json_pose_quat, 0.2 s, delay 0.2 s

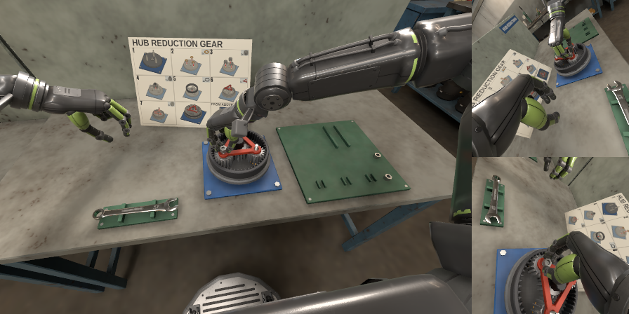R 451 -34 108, 0 0 -100, 58 82 0, 10, tips 15 34 124, 24 60 125, 6 58 124, -10 41 57, -21 41 52. L 478 222 171, 6 -17 -98, -34 93 -18, 26, tips 15 -26 124, 23 -67 126, 6 -67 125, -10 -40 66, -21 -39 59. Base. Head -9 50. Camera 99 -12 489, 63 -10 -77, -16 -99 0
{"right": {"position": [0.451, -0.034, 0.108], "rotation": [0.000, 0.303, 0.953, -0.002], "gripper": 0.010, "thumb": [0.015, 0.034, 0.124], "index": [0.024, 0.060, 0.125], "middle": [0.006, 0.058, 0.124], "ring": [-0.010, 0.041, 0.057], "little": [-0.021, 0.041, 0.052]}, "left": {"position": [0.478, 0.222, 0.171], "rotation": [0.013, -0.172, 0.981, -0.088], "gripper": 0.026, "thumb": [0.015, -0.026, 0.124], "index": [0.023, -0.067, 0.126], "middle": [0.006, -0.067, 0.125], "ring": [-0.010, -0.040, 0.066], "little": [-0.021, -0.039, 0.059]}, "base": [0.000, 0.000, 0.000], "head": [-0.157, 0.874]}

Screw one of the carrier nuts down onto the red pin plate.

{"right": {"position": [0.450, -0.034, 0.108], "rotation": [0.002, 0.568, 0.823, -0.005], "gripper": 0.000, "thumb": [0.019, 0.044, 0.121], "index": [0.023, 0.054, 0.123], "middle": [0.006, 0.057, 0.123], "ring": [-0.011, 0.042, 0.057], "little": [-0.021, 0.042, 0.051]}, "left": {"position": [0.479, 0.222, 0.170], "rotation": [0.013, -0.172, 0.981, -0.087], "thumb": [0.015, -0.027, 0.124], "middle": [0.006, -0.068, 0.125], "ring": [-0.010, -0.040, 0.065]}}
